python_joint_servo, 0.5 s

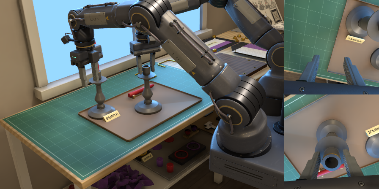R joints -9 52 35 71 -44 81 -101, 528 -4 179, 0 0 -100, 51 86 0, 43. L joints -3 44 0 57 -20 81 7, 600 237 206, -1 -1 -100, 0 -100 1, 46. Torso joints 494. Base. Camera -233 1010 668, 56 -71 -43, -80 -59 -5
right.servo_j([-0.150, 0.905, 0.605, 1.237, -0.763, 1.406, -1.759])
right.gripper.move(0.043)
left.servo_j([-0.053, 0.761, 0.004, 0.995, -0.349, 1.421, 0.115])
left.gripper.move(0.046)
torso.move(0.494)
base.move(0.000, 0.000, 0.000)

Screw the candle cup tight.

right.servo_j([-0.078, 0.957, 0.763, 1.236, -0.884, 1.468, -2.602])
right.gripper.move(0.024)
left.servo_j([-0.053, 0.761, 0.003, 0.996, -0.349, 1.419, 0.115])
